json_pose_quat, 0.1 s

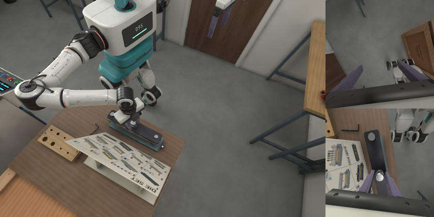R 383 -316 136, 0 0 -100, 12 99 0, 38. L 407 330 346, 0 0 -100, 0 -100 0, 128. Base. Camera 686 -488 910, -28 38 -88, 76 64 4
{"right": {"position": [0.383, -0.316, 0.136], "rotation": [0.000, 0.059, 0.998, -0.001], "gripper": 0.038}, "left": {"position": [0.407, 0.330, 0.346], "rotation": [0.000, 1.000, 0.000, 0.000], "gripper": 0.128}, "base": [0.000, 0.000, 0.000]}

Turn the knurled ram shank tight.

{"right": {"position": [0.382, -0.316, 0.136], "rotation": [0.000, 0.060, 0.998, -0.001], "gripper": 0.000}}
